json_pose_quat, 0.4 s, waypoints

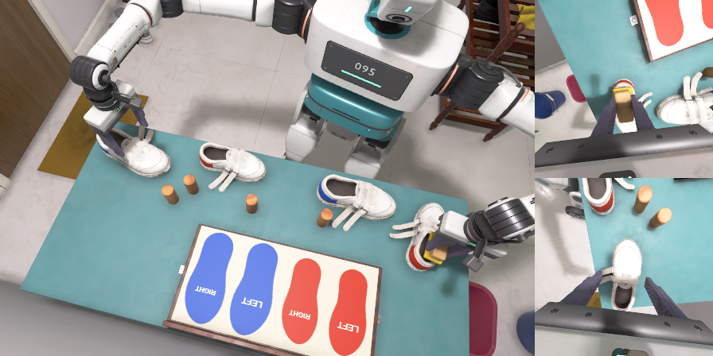R 472 -501 128, 0 0 -100, 100 1 0, 98. L 365 359 125, 0 0 -100, 5 -100 0, 33. Base. Camera 743 40 961, -38 -16 -91, -47 88 3
{"right": {"position": [0.472, -0.501, 0.128], "rotation": [0.002, -0.704, -0.710, -0.001], "gripper": 0.098}, "left": {"position": [0.365, 0.359, 0.125], "rotation": [0.002, -1.000, -0.026, 0.000], "gripper": 0.033}, "base": [0.000, 0.000, 0.000]}

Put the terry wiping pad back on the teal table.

{"right": {"position": [0.482, -0.576, 0.127], "rotation": [0.001, -0.704, -0.710, -0.001]}, "left": {"position": [0.358, 0.246, 0.144], "rotation": [0.000, -0.991, -0.136, 0.001], "gripper": 0.000}}
